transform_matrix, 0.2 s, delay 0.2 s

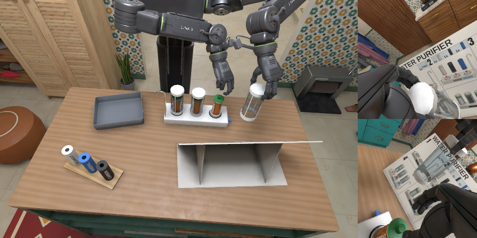R 425 230 204, 0 -1 -100, 87 50 -1, 36, tips 13 15 105, 20 64 105, 6 63 105, -8 34 56, -17 33 50. L 532 320 306, 0 -1 -100, -89 -46 0, 49, tips 14 -8 105, 21 -70 105, 6 -70 105, -8 -36 47, -18 -35 43. Base. Camera 1012 84 775, -59 -3 -80, -6 100 2
right matrix: -0.500 0.866 -0.004 0.425 0.866 0.500 -0.007 0.230 -0.004 -0.007 -1.000 0.204; gripper: 0.036; thumb: 0.013 0.015 0.105; index: 0.020 0.064 0.105; middle: 0.006 0.063 0.105; ring: -0.008 0.034 0.056; little: -0.017 0.033 0.050
left matrix: 0.461 -0.887 0.000 0.532 -0.887 -0.461 -0.006 0.320 0.006 0.003 -1.000 0.306; gripper: 0.049; thumb: 0.014 -0.008 0.105; index: 0.021 -0.070 0.105; middle: 0.006 -0.070 0.105; ring: -0.008 -0.036 0.047; little: -0.018 -0.035 0.043
base: 0.000 0.000 0.000

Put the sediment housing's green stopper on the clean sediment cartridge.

right matrix: -0.500 0.866 -0.003 0.426 0.866 0.500 -0.003 0.225 -0.001 -0.004 -1.000 0.205; gripper: 0.037; thumb: 0.013 0.014 0.104; index: 0.020 0.063 0.105; ring: -0.008 0.034 0.055; little: -0.018 0.032 0.050
left matrix: 0.460 -0.888 0.001 0.532 -0.888 -0.460 -0.002 0.315 0.002 0.000 -1.000 0.307; gripper: 0.035; thumb: 0.016 -0.041 0.098; index: 0.019 -0.053 0.103; middle: 0.005 -0.053 0.101
